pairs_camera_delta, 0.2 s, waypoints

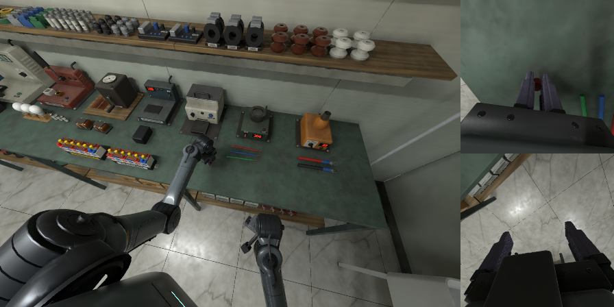R 116 328 650, 0 51 86, 80 52 -31, 94. L -124 54 920, 0 50 87, 62 -68 39, 15. Base. Camera 1748, 0 -51 -86

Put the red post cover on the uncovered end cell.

R: position x=+0 y=+0 z=+0 | L: position x=-90 y=-15 z=-26 rotation rx=-0.3 ry=-9.6 rz=-16.1 grip=-15 | base forward=+0 left=+0 turn_left=+0.0
